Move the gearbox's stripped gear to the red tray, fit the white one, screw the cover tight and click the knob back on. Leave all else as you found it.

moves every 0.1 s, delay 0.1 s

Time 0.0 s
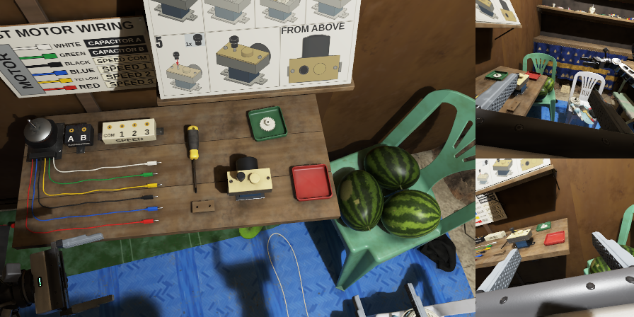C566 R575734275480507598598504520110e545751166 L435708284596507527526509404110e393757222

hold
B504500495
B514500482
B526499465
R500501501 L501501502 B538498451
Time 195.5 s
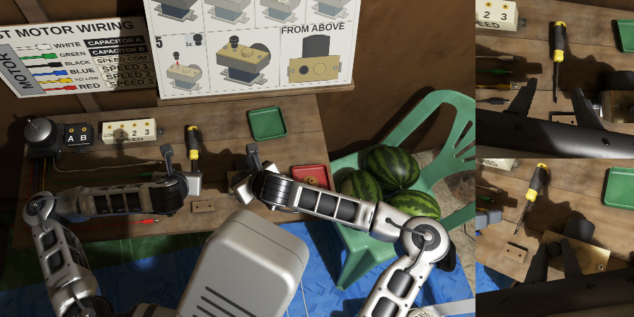C566 R500751348465581547581500559020e584696292 L465751350505582558600500492054e393726317

R500508500
R500504500
R500502500
R500500500
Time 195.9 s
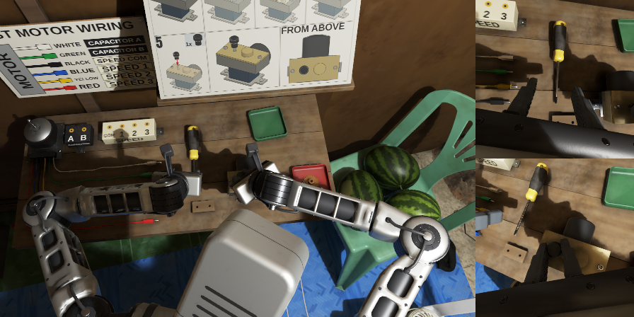C566 R500751348465581547581500559020e584696292 L465751351505582557600500492054e393726317

R500499500
R500498500
hold
hold
hold
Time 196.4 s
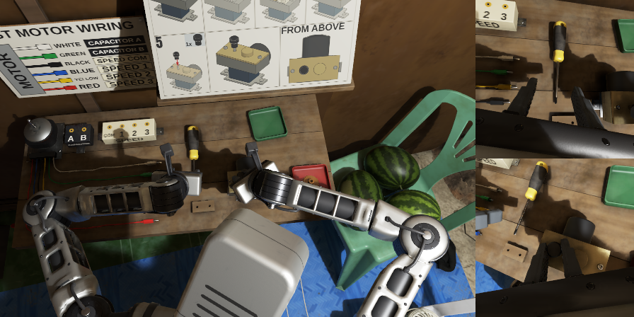C566 R500751348466582546581501559020e584696292 L465751351505582557600500492054e393726317

R500500500
hold
hold
hold
R500500500500500500530
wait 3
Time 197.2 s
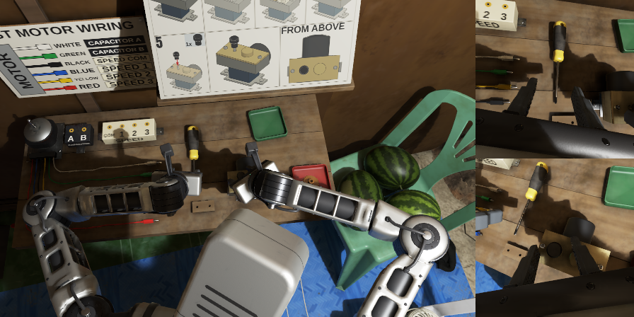C566 R500750348466582546581500559050e584696292 L465751351505582557600499492054e393726317

R501497498
R503490495
R507482492500501500500
R513477489
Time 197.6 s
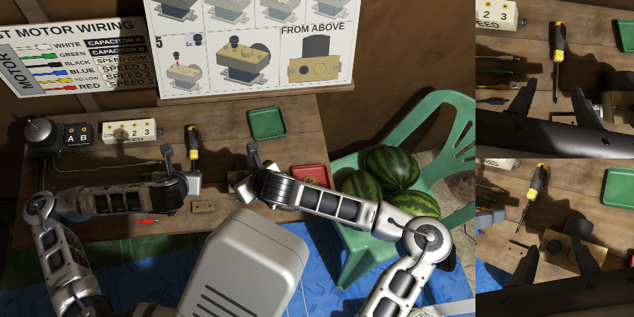C566 R501747346466582546581500559050e585695291 L465751351505582557600499492054e393726317

R521475487500503500500
R533479485500506500500
R541483484500508500500
R545485484500509500500e528494464
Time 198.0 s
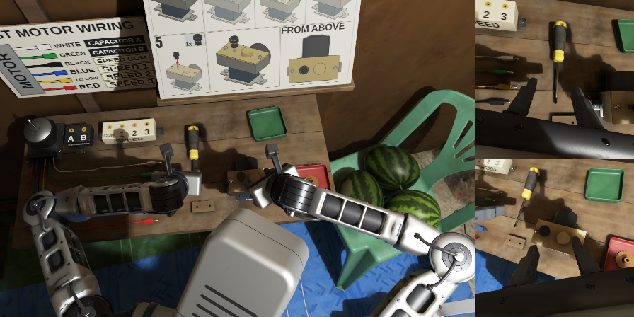C566 R513738340469582549584500554050e593691283 L465751351505582557600499492054e393726317

R542486485499508500500
R536488487499507499500
R526492491500505499500
R512497496
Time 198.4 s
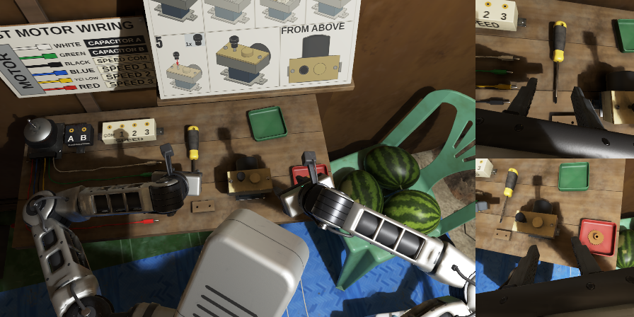C566 R530732334475582552590500543050e604689268 L465751351505582557600499492054e393726317

hold
hold
R500500500
hold
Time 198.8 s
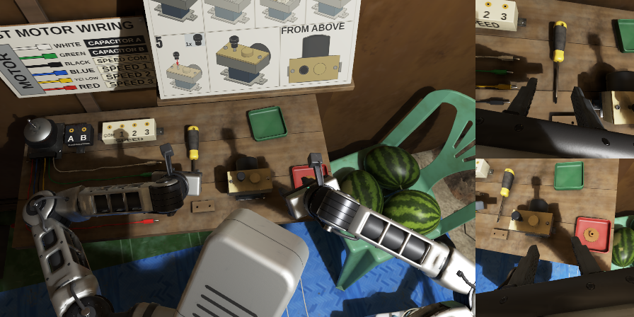C566 R531731333476582552590500543050e605690265 L465751351505582557600499492054e393726317

hold
hold
hold
hold
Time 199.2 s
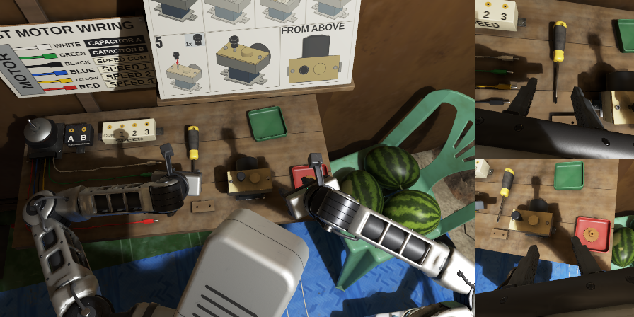C566 R531731333476582552590500543050e605690265 L465751351505582557600500492054e393726317

hold
hold
hold
hold
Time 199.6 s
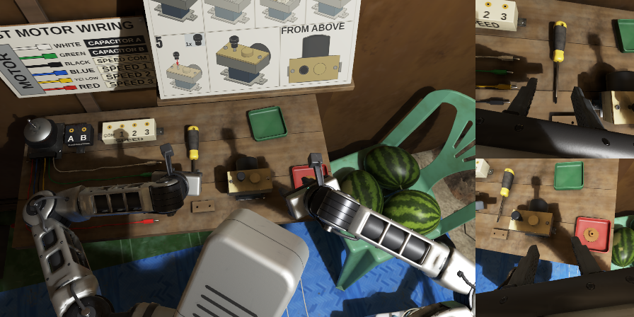C566 R531731333476582552590500543050e605690265 L465751351505582557600499492054e393726317

done
